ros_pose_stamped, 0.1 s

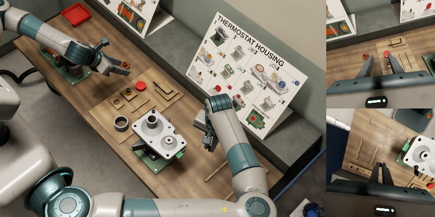R 580 -266 1019, 1 0 -100, -23 97 0, 12. L 606 229 990, 62 -10 -78, -16 -99 1, 54. Base. Camera 32 -588 2234, 38 38 -84, 71 -70 0
right_pose: {position: {x: 0.5802, y: -0.2658, z: 1.0194}, orientation: {x: -0.115, y: 0.993, z: -0.001, w: 0.004}}
right_gripper: {position: 0.0116}
left_pose: {position: {x: 0.6061, y: 0.2294, z: 0.9901}, orientation: {x: 0.940, y: -0.072, z: 0.333, w: 0.030}}
left_gripper: {position: 0.0535}
base: {forward: 0.0000, left: 0.0000, turn_left: 0.000}

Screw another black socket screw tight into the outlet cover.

right_pose: {position: {x: 0.5231, y: -0.2324, z: 1.0515}, orientation: {x: -0.332, y: 0.943, z: 0.001, w: -0.003}}
right_gripper: {position: 0.0001}
left_pose: {position: {x: 0.6063, y: 0.2294, z: 0.9903}, orientation: {x: 0.940, y: -0.072, z: 0.333, w: 0.030}}
base: {forward: 0.0000, left: -0.0002, turn_left: 0.000}
